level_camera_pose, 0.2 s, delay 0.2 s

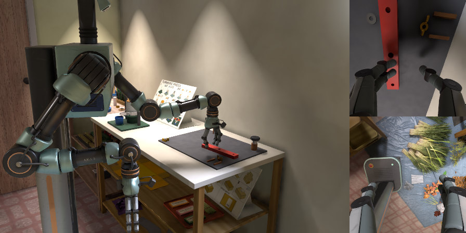R -142 601 895, 1 100 -6, 17 -6 -98, 126, tips 0 -75 146, 12 74 147, -12 74 147. L 192 544 1444, 0 100 0, -76 0 -65, 48, tips 0 33 145, 12 -32 146, -12 -32 147. Base. Camera 1426, 0 27 96, 100 -1 0
R464650474501600494517494402126t500500500i500500500m500500500 L548636611500600500424500435048t500500500i500500500m500500500 B500500500

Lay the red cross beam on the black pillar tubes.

L556636613500600500425500434048t500501500m500501500
